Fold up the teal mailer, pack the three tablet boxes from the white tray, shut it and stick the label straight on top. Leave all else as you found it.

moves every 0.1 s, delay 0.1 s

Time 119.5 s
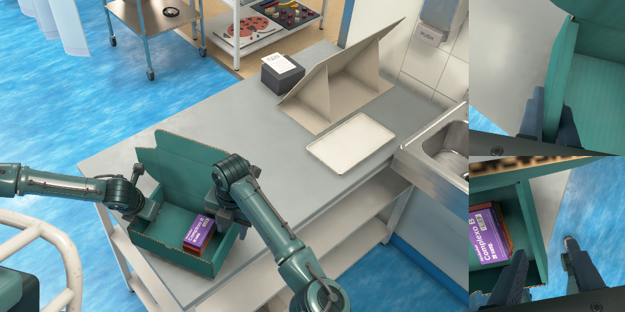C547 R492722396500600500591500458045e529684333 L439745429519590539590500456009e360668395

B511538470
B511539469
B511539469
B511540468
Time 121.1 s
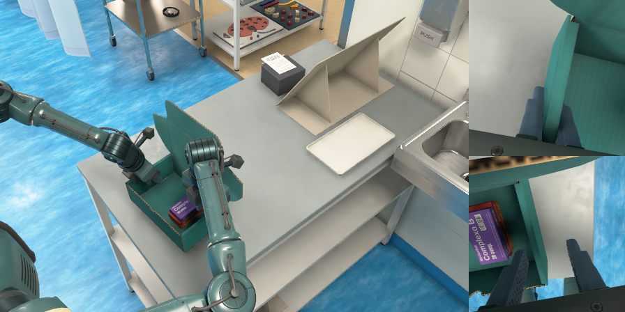C547 R478722410500600500570500429045e490684337 L440745459532590529569499427009e354668455

B507527478
B507525480
B507524481
B506522483
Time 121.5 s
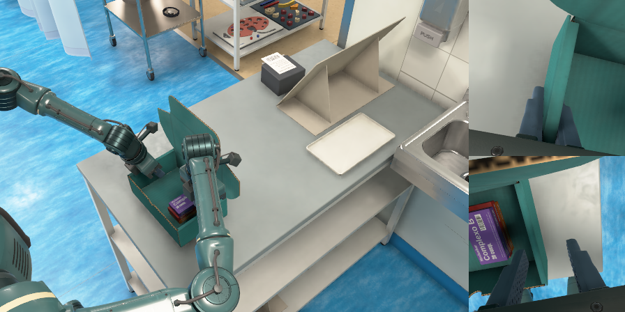C547 R476722413500600500566500425045e484684339 L441745464533590527564499423009e355668466

B505519485
B504516487
B504515488
B503512490
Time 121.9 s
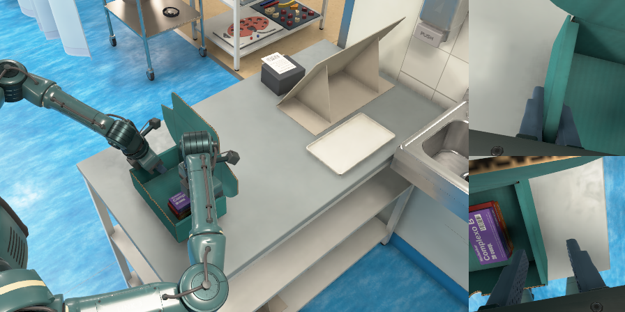C547 R475722415500600500562500422045e480684341 L442745468534590526561499421009e356668473

B503510492
B502507494
B501505497
hold
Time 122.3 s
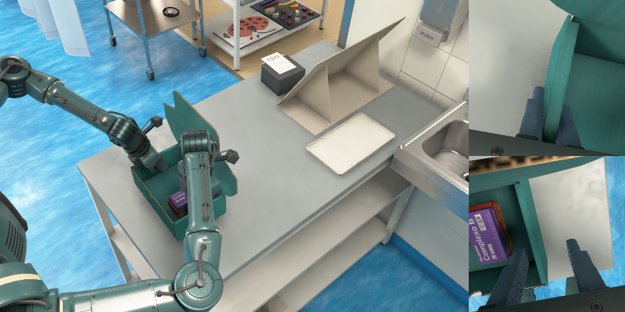C547 R474722416500600500561500421045e478684342 L443745469535590525559499419009e357668476

B500501499
B500502498
B499505496
B498508495
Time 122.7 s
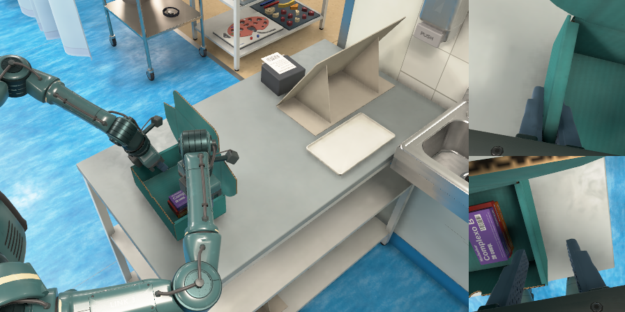C547 R474722416500600500560500420045e477684342 L443745469535590525559499419009e357668477

B497510493
B497512491
B497514490
B496516489
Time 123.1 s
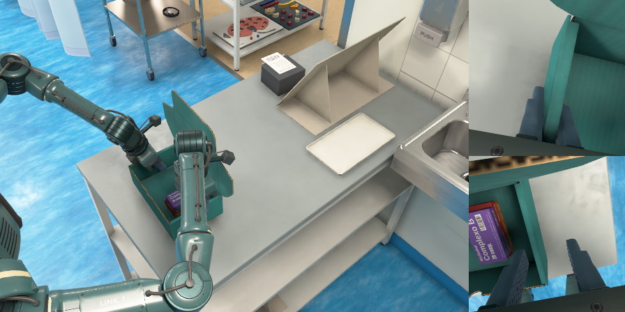C547 R471722416500600500558500419045e472684342 L441745470536590524557499418009e356668479

B495518487
B495520486
B495522484
B494523483
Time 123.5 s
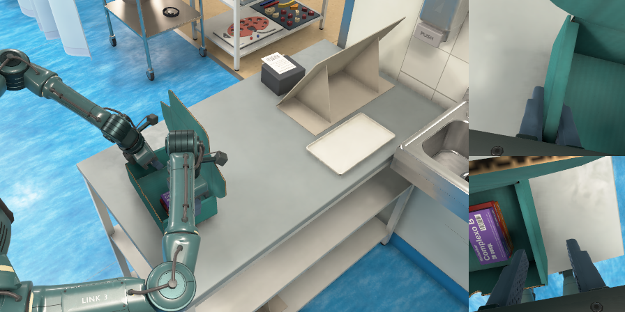C547 R467722416500600500555500417045e466684342 L439745471536590523554499416009e354668483

B493525481
B493527481
B493529480
B493531478
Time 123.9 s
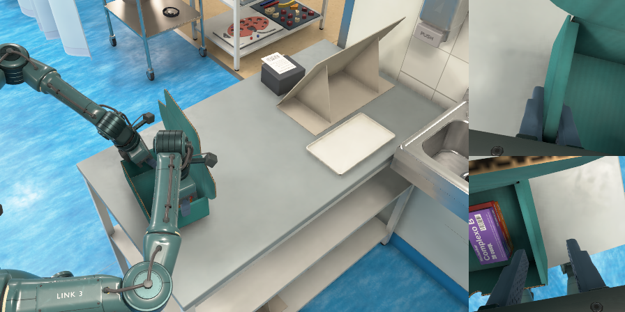C547 R460722416500600500550500413045e453684342 L436745473538590520548499412009e351668491

B493532477
B492533476
B492534475
B491535474
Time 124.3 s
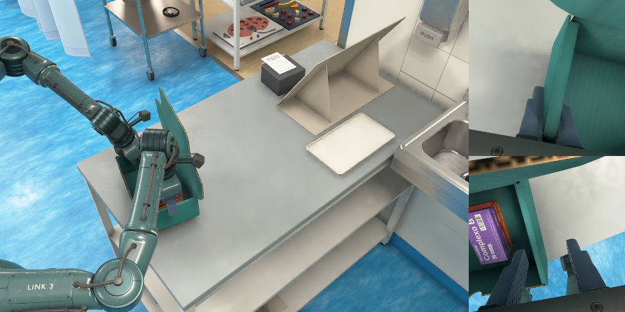C547 R452722417500600500543500410045e440684344 L432745475539590517542499409009e349668500

B491536474
B491538474
B491539473
B491539472
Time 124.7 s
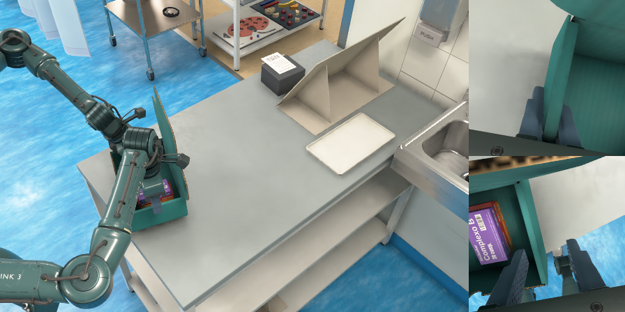C547 R443722419500600500536500407045e425684347 L428745479540590514534499406009e347668510

B491539471
B491539471
B490540471
B490541471
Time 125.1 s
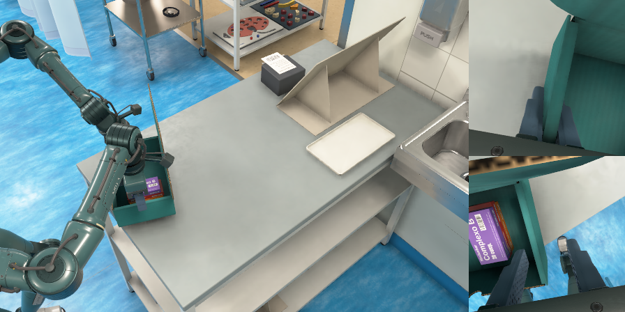C547 R434722421500600500527500404045e410684351 L424745482541590510525499403009e347668520

B490541471
B491540471
B491540471
B491540471
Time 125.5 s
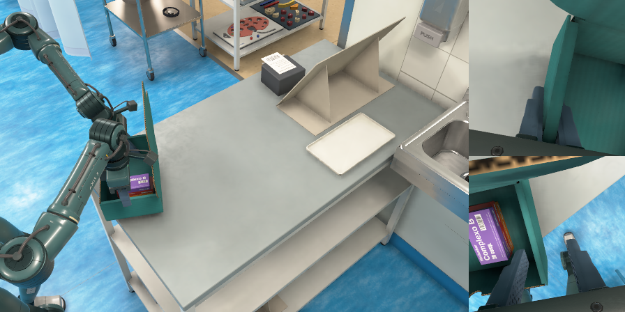C547 R425722425500600500519500402045e394684357 L420745486542590507517499401009e347668531

B490540472
B490539472
B491538473
B491537473
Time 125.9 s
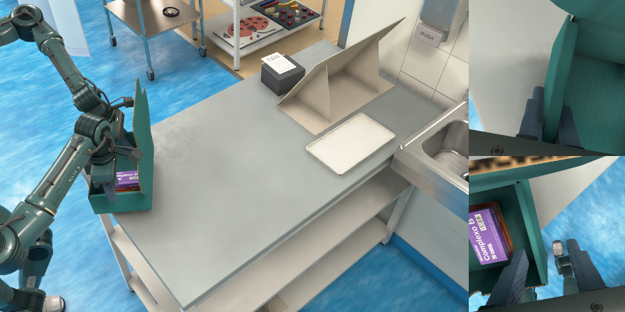C547 R416722429500600500510500401045e380684364 L417745491543590503508499400009e347668541

B491536474
B492535475
B492535475
B492533476
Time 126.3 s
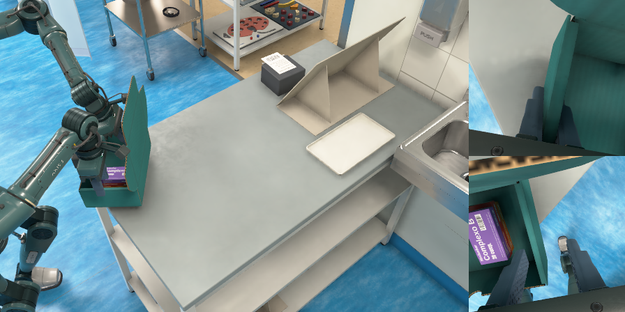C547 R409722433500600500503500400045e371684370 L415745494543590500501499400009e349668548

B492531478
B493530478
B493528480
B493527481
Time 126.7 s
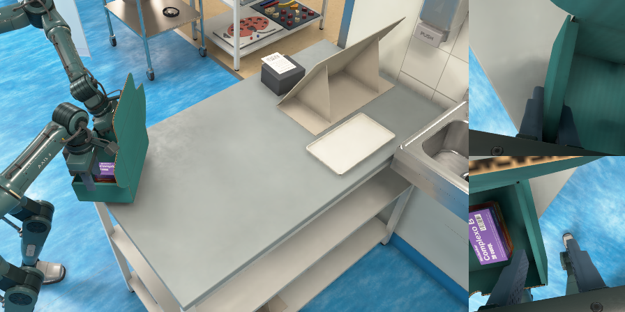C547 R403722437500600500497500400045e360684377 L413745498543590497495499400009e351668557

B494526482
B495524483
B495521484
B495519486
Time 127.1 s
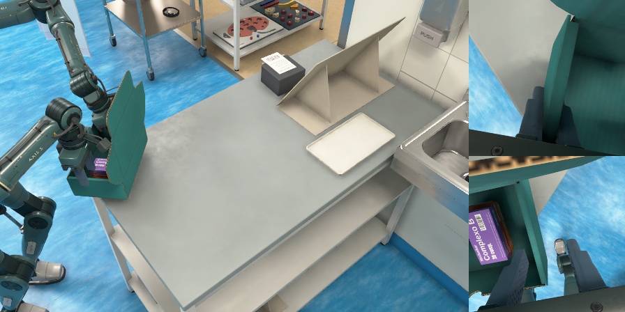C547 R398722441500600500491500400045e350684385 L411745502542590494489499401009e353668565

B495517488
B496516489
B497513490
B497511492
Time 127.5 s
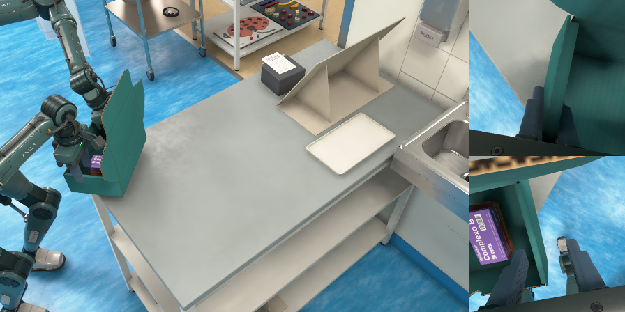C547 R395722444500600500487500401045e345684389 L410745504542590493485499401009e354668569

B497509494
B498507495
B499505496
hold
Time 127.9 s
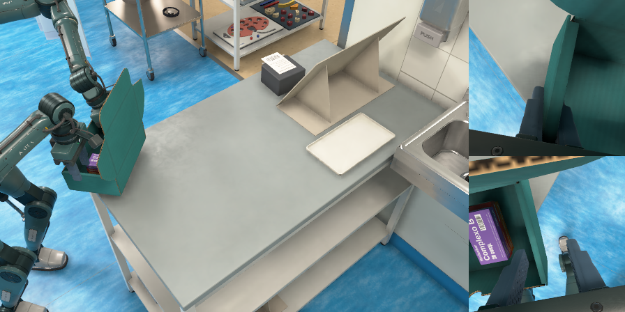C547 R394722445500600500486500401045e343684391 L410745504542590492484499401009e355668571

hold
B501502499
B502505497
B502508496
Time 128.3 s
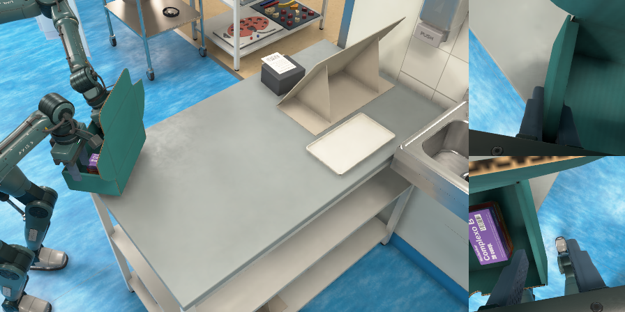C547 R394722445500600500485500401045e343684391 L411745505542590492483499401009e356668571

B503510494
B504512493
B504514491
B505516490
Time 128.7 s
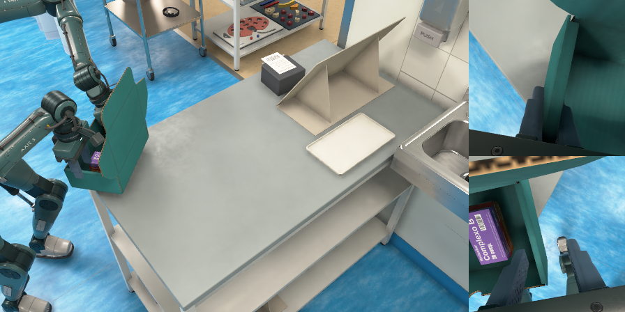C547 R395722448500600500483500401045e343684395 L413745507542590491481499402009e360668574

B506519489
B507521488
B507523487
B507524486
